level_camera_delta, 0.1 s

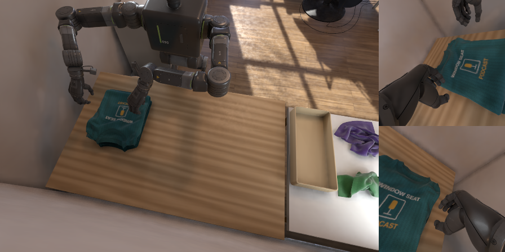R -536 870 549, 6 99 15, -36 16 -92, 32, tips 15 23 124, 21 70 125, 4 71 125, -13 72 121, -28 74 110. L -269 873 501, 2 100 3, 75 -3 66, 30, tips 15 -24 124, 21 -70 125, 4 -69 125, -13 -69 122, -27 -72 109. Base. Camera 1070, -1 92 40, 100 1 0

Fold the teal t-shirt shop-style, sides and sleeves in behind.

R494503486500514500501t500500500i500500500m500500500r500500500l500500500 L499503483498510504501t500501500i500500500m500500500r500500500l500500500 B500500500
